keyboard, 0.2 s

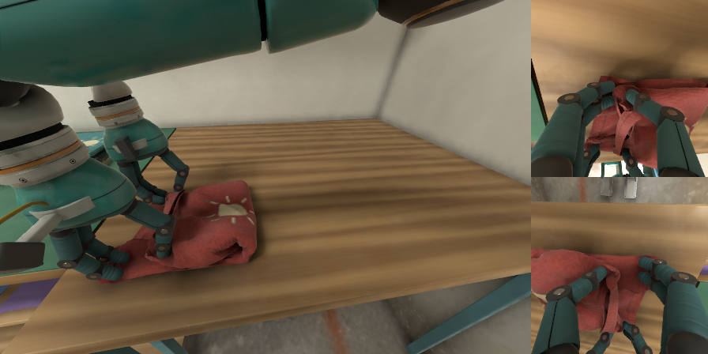R -173 229 142, 14 99 3, -96 14 -23, 45, tips 0 -27 145, 12 35 148, -12 35 148. L -198 230 278, 14 99 2, 96 -14 23, 14, tips 0 17 145, 12 -14 147, -12 -14 146. Base. Head -6 34. Camera 256, 0 57 82, 100 0 0

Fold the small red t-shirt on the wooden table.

R> d1 r5 k1 j3 x19 thumb 0 8 -2 index 0 -14 -3 middle 0 -15 -3 L> d1 r4 w1 k1 j4
